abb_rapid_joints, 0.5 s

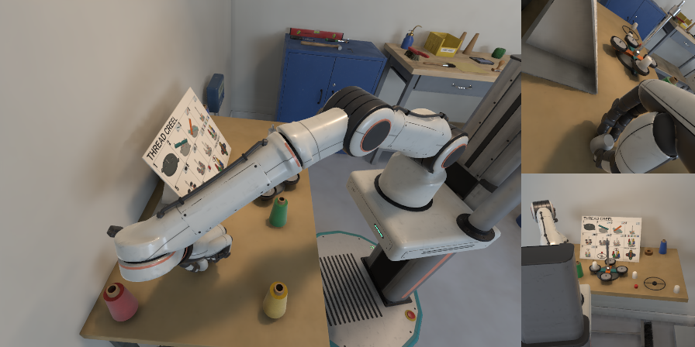R joints -17 62 55 -58 115 111, 679 92 33, 0 0 -100, -62 -79 -1, 20, tips 22 46 176, 34 87 178, 9 88 177, -14 57 90, -30 56 82. Torso joints 508. Base. Camera 634 458 666, -18 -72 -66, -98 18 8
MoveAbsJ [-16.9,61.9,55.5,-58.0,114.6,111.5], vmax, fine, tool0;
g_MoveTo 20.3;
Set_thumb [21.7,45.9,176.1];
Set_index [33.8,87.3,177.7];
Set_middle [8.7,87.5,177.3];
Set_ring [-13.7,56.8,90.1];
Set_little [-30.1,56.0,81.5];
Set_torso [508.0];
Set_base [0.0,0.0,0.0];

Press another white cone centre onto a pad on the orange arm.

MoveAbsJ [-15.7,55.0,63.1,-57.5,113.5,112.1], vmax, fine, tool0;
g_MoveTo 4.8;
Set_thumb [22.7,64.7,170.2];
Set_index [31.6,77.2,174.7];
Set_middle [8.7,78.5,174.3];
Set_ring [-14.5,57.8,82.3];
Set_little [-29.7,58.0,75.0];
Set_base [0.1,0.0,0.0];
